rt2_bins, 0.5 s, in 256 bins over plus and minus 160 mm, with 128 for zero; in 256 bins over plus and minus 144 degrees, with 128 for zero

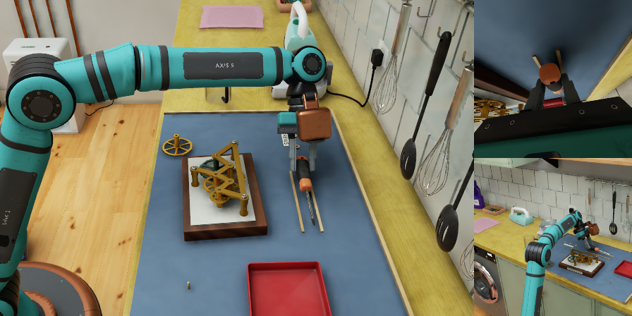R 837 89 56, -1 -57 -82, 100 -1 -1, 31. Camera 654 -714 694, 3 79 -61, 100 -4 1

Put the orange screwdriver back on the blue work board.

0 128 128 121 128 128 128 255
